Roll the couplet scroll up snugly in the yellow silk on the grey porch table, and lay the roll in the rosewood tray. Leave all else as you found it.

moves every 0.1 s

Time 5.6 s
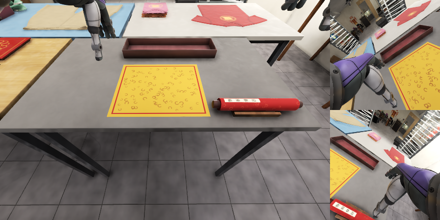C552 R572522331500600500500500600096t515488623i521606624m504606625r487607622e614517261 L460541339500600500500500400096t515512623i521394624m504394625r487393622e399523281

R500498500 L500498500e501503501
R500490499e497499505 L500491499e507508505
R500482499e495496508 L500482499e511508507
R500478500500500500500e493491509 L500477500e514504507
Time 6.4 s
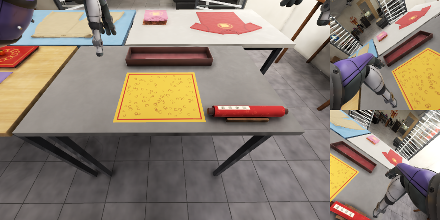C552 R572522334500600500500500600096t515488623i521606624m504606625r487607622e611523268 L460541342500600500500500400096t515512623i521394624m504394625r487393622e407538288

Le507508502
L500501500
hold
hold
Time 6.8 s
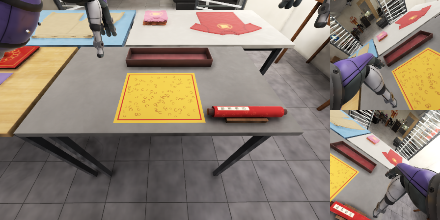C552 R572522335500600500500500600096t515488623i521606624m504606625r487607622e611523268 L460541342500600500500500400096t515512623i521394624m504394625r487393622e409540289

R499509497t500501501i500499501m500498500r500498500 L496505497t500499500i500501500m500502500r500502500e492499495
R498521494t500507501i500493501m500493500r500493500 L492512495t500493501i500507501m500507500r500507500e482498488
R497534491500499500500t500511501i500488501m500488500r500488500 L486519491t500489501i500512501m500512500r500512500e473498480
R497544488t500514501i500486501m500488500r500488500 L482524488t500485501i500514501m500512500r500512500e472502476
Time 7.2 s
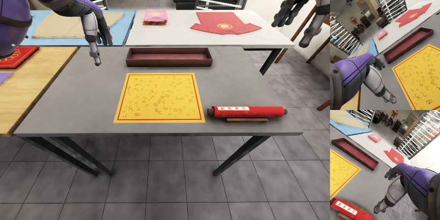C552 R571533332500600500500500600084t515497624i521596626m504597625r488597622e614527264 L456547339500600500500500400085t515503624i521404625m504403625r488403622e402540284

R497549486t500513500i500488500m500488500r500488500 L480527486t500487500i500512500m500512500r500512500e474509474
R497552486499499500500t500504500i500499500m500499500r500494500 L479530486t500488500i500511500m500512500r500512500
R496551486t500517500i500491500m500494500r500494500 L479529486t500487500i500511500m500512500r500512500
R496552486500499500500t500503500i500497500r500497500 L479529486t500488500i500512500m500512500r500512500
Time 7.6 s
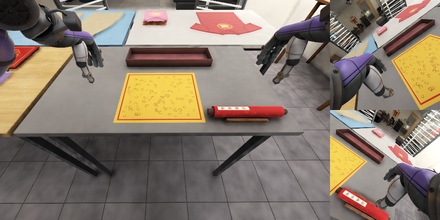C552 R569556325500600500499500600061t515511625i521586626m504589625r488588622e620533252 L447560333500600500500500400054t515487624i521419626m504418625r488418622e391544272

R497550486t500511500i500495500m500496500 L480528487t500497500i500501500m500501500r500505500
R497547487500499501500t500495500i500501500m500498500r500499500 L481526488t501485498i500508499m500504499r500505500
R497536490t500496500 L485521490t500499500i500503500m500504500r500503500
R498525493 L490514493t500499500m500505500
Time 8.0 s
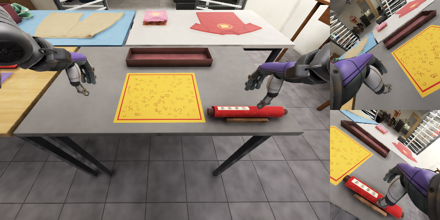C552 R568573321500600500497500600061t515510625i521585626m504586625r488586622e622535244 L440570328500600500500500400038t516478624i521426625m504424625r488424622e384546260

R500512497 L495507497t500497500i500503500m500501500
Lt500501500i500499500m500501500
R500500500 Li500499500
hold
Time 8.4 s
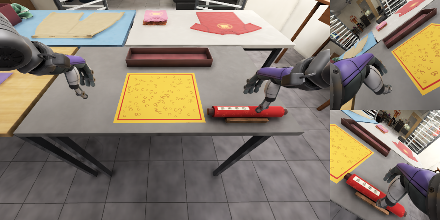C552 R568575320500600500498500600062t515509625i521585626m504586625r488586622e623535242 L439571328500600500500500400039t515480624i521426625m504425625r488425622e383546258

R500501500
R500509500
R500517500
R501522500
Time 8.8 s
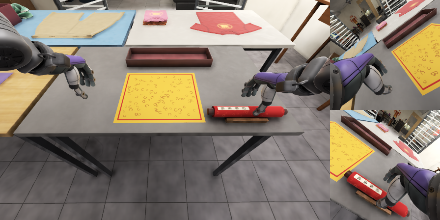C552 R568580320500600500498500600062t515509625i521585626m504586625r488586622e623536242 L439571328500600500500500400040t515480624i521426625m504425625r488425622e383546258

R501524500
R500522500
R500519500
R500512500
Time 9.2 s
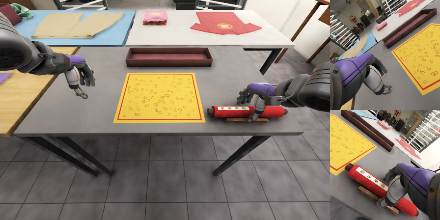C552 R568590320500600500498500600062t515509625i521585626m504586625r488586622e623538241 L439571328500600500500500400040t515480624i521426625m504425625r488425622e383546258

hold
hold
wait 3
R501499500
hold
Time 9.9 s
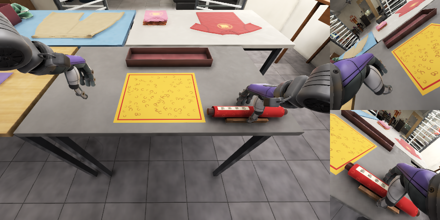C552 R568590320500600500498500600062t515509625i521585626m504586625r488586622e623538241 L439571328500600500500500400040t515480624i521426625m504425625r488425622e383546258

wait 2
Rt500505500i500495500m500494500r500494500
Rt500511500i500490500m500489500r500489500
Rt500511500i500489500m500488500r500488500
Rt500511500i500488500m500488500r500488500
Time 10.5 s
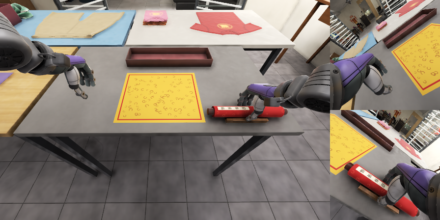C552 R568589320500600500498500600048t515515625i521578626m504578625r488578622e623538241 L439571328500600500500500400040t515480624i521426625m504425625r488425622e383546258

Rt500510500i500488500m500488500r500489500
Rt500499500i500493500m500495500r500495500
Rt500503499i500497499m500500499r500497500
Rt501511497i500495498m500500498
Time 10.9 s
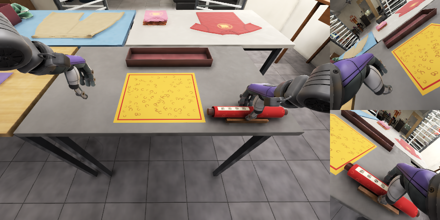C552 R568589320500600500498500600035t515518625i521569626m504569626r488568622e623538241 L439571328500600500500500400040t515480624i521426625m504425625r488425622e383546258

Rt501519496i500493498m500498499r500497499
Rt501519496i500491498m500495499
Ri499490498m500494499r500496499
Ri499489497r500497499
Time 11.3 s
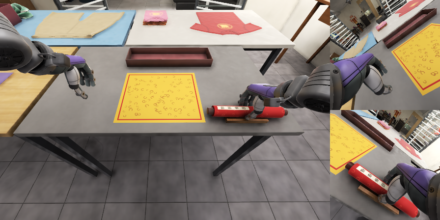C552 R568590320500600500498500600033t516521624i521569626m504569625r487568622e623538241 L439571328500600500500500400040t515480624i521426625m504425625r488425622e383546258

hold
Rt500518496
hold
R500494500
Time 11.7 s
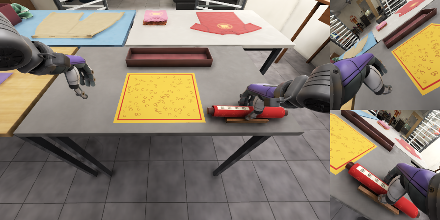C552 R568590320500600500498500600033t516521624i521569625m504569625r487567622e623538241 L439571328500600500500500400040t515480624i521426625m504425625r488425622e383546258

R500485500
R498475501
R494467502
R482469506e493502522
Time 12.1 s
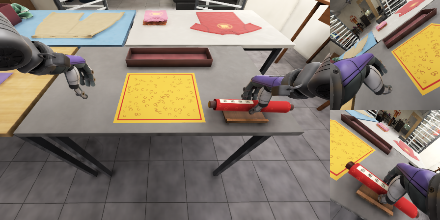C552 R567580321500600500498500600033t516521624i521569625m504569625r487567622e622537243 L439571328500600500500500400040t515480624i521426625m504425625r488425622e383546258

R467483512e485512538
R456495516
R452500516500499499500
R452502516
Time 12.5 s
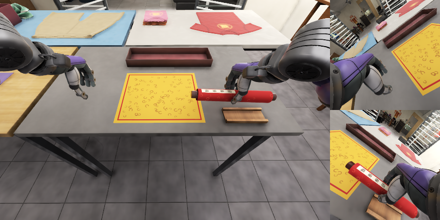C552 R550576326500600500497500600033t516521624i521569625m504569625r487567622e613544261 L439572328500600500500500400040t515480624i521426625m504425625r488425622e383546258

R451503516500499500500
R451503517
R451502517500499500500
R452502516
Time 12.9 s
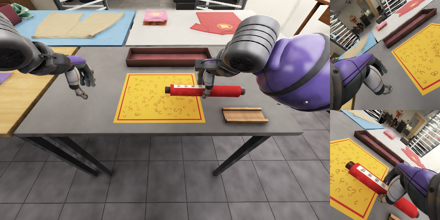C552 R529577334500600499496501600033t516521624i521569625m504569625r487567622e597550280 L439571328500600500500500400040t515480624i521426625m504425625r488425622e383546258

R453502516
R453503516500499500500t499518496i500490498
R452503516
R453507515501499500500
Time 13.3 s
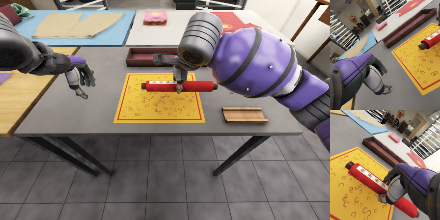C552 R508579341501600499495501600033t515521624i521569626m504569625r487567622e578551291 L439571328500600500500500400040t515480624i521426625m504425625r488425622e383546258

R458514514
R469520510
R481523506
R490521503
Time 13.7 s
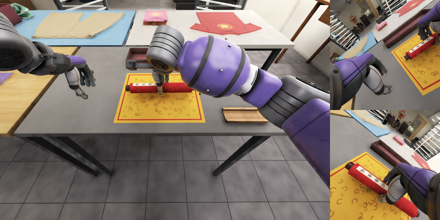C552 R494586346501600499494501600033t515521624i521569626m504569625r487568622e565553295 L439571328500600500500500400040t515480624i521426625m504425625r488425622e383546258

R496518502
R499511501
hold
hold
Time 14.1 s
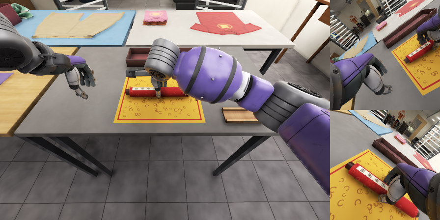C552 R493591346501600500494500600033t515521624i521569626m504569625r487568622e564555294 L439571328500600500500500400040t515480624i521426625m504425625r488425622e383546258

R500501499t499514497i500493498m500496499r501498500
Rt500505499i500497499m500499499r500499500
Rt500499500i500501500m500501500r500501500
R500501500t500499500i500501500m500501500r500501500
Rt500498500i500502500m500502500r500502500
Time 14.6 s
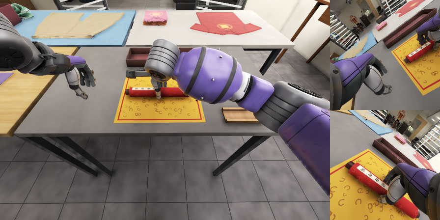C552 R493592346501600500494500600036t515519624i521570626m504570625r487569622e564555294 L439571328500600500500500400040t515480624i521426625m504425625r488425622e383546258

Rt500498500i500502500m500503500r500503500
Rt500497500i500503500m500503500r500503500
hold
R500498500t500501500i500503500m500502500r500504500
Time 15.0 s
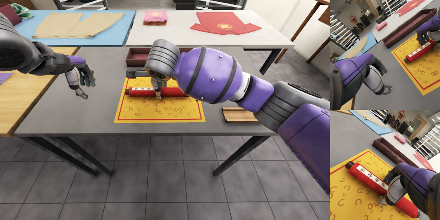C552 R493592346501600500494500600041t515516624i521573626m504573625r487572622e564555294 L439571328500600500500500400040t515480624i521426625m504425625r488425622e383546258

R500489500 L505501499
R502480499t500503500i500501500 L511503498
R509475493 L519507496
R519476486500501500500e517494498 L527511495
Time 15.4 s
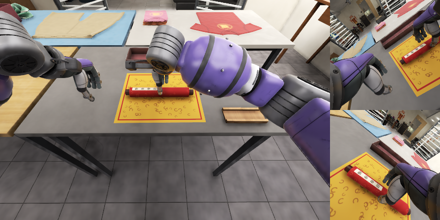C552 R496583344501600500494500600040t515519624i521575626m504574625r487575622e566552295 L445574326500600500500500400040t515480624i521426625m504425625r488425622e385548260

R530487477500502500500e529502491 L531514494
R539500469499502500500e539507483 L532515494
R543506466499502500500 L532515494
R541508467500503500500 L531515494
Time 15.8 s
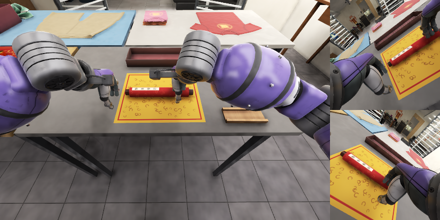C552 R512582331500600500498500600040t515519624i521575626m504574625r487575622e581554289 L459580324500600500500500400040t515480624i521426625m504425625r488425622e392555268

R536512470 L527518494500499500500
R530515476499502500500 L522521495
R518521486 L513524497
R507525494 L505526499
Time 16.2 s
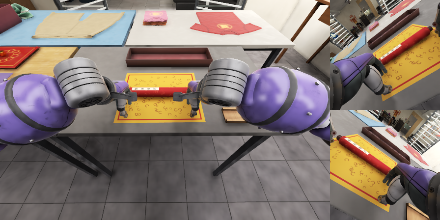C552 R523590322500600500500500600040t515519624i521575626m504574625r487575622e594556279 L467590322500600500500500400040t515480624i521426625m504425625r488425622e399562271

R501520499 L500521500
R500512500 L499513500
R500506500 L500506500
hold
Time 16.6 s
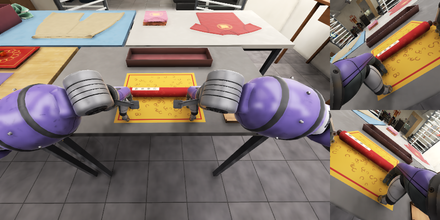C552 R523594323500600500500500600040t515519624i521575626m504574625r487575622e595558277 L467594322500600501501501400040t515480624i521426625m504426625r488425622e399564269

Ri500499500
hold
Rt500503500i500497500m500497500r500497500 Lt500498500i500503500m500502500r500503500
R500504501t500505500i500495500m500495500r500495500 L500502502t500496500i500505500m500505500r500505500
R500503502r500495500 L500502503r500505500
R501503503t500505500i500494500m500495500r500495500 L500503503t500496500i500505500m500505500r500505500
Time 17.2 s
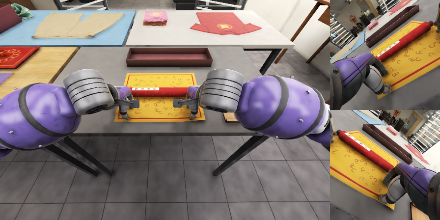C552 R523594323500600500500500600033t515523624i521571626m504569625r487570622e595558277 L467594323500600501501501400033t515478624i521429625m504430625r488430622e399564269

R501503503t500504500i500494500m500495500r500494500 L500502503t500497500i500505500m500505500r500505500
R500503503t500504500i500494500m500495500r500494500 L500502503t500496500i500505500m500505500r500505500
R500503504t500505500i500494500m500495500r500494500 L500502503i500505500m500505500r500505500
R500502503t500505500i500494500m500495500r500494500 L500502503t500496500i500505500m500505500r500505500
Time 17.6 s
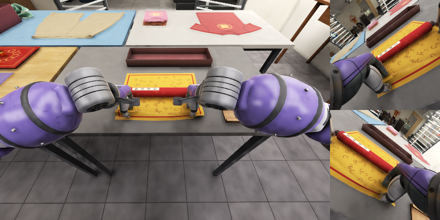C552 R523594324500600500500500600022t515527625i521565626m504563625r487563622e595558278 L467594324500600501501501400025t515475624i521435625m504436625r488436622e399564270

R500502503t500505500i500494500m500495500r500494500 L500503504t500496500i500505500m500505500r500505500
R500503503t500505500i500493500m500495500r500494500 L499502503t500496500i500505500m500505500r500505500
R500503503t500505500i500493500m500495500r500494500 L499502503t500495500i500505500m500505500r500505500
R500503503t500505500i500493500m500495500r500494500 L500502503t500495500i500505500m500505500r500505500
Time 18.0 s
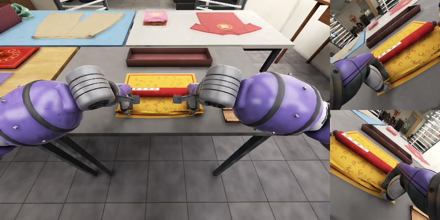C552 R523593326500600500500500600009t515533625i521558626m504557625r487555622e594558278 L467594326500600500501500400014t515471624i521441625m504442625r488442622e400564270

R500503503t500505500i500493499m500495500r500494500 L500503503t500495500i500505500m500505500r500505500
R500503502t500505500i500492499m500495500r500494500 L500503503t500495500i500506500m500505500r500505500
R500503502t500505500i500493499m500495500r500494499 L500502503t500495500i500506500m500505500r500505500
Rt500506500i500494499m500495500 Lt500494500i500506500m500505500r500506500
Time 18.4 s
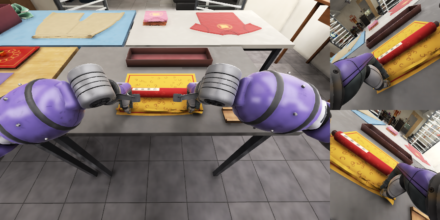C552 R523593327500600500500500600000t515537625i521550626m504551626r487548622e594558278 L467594327500600500501500400003t515465624i521447626m504448626r488448622e400564271

R500503502t500507500m500495500 L500503501t500495500i500506499m500505500r500506500
Rt500509499 Lt500494500i500505499m500505500
Rt500507498i500498499m500499499 Lt500493500
Rt501513496i499494498m501496498 Lt500492500
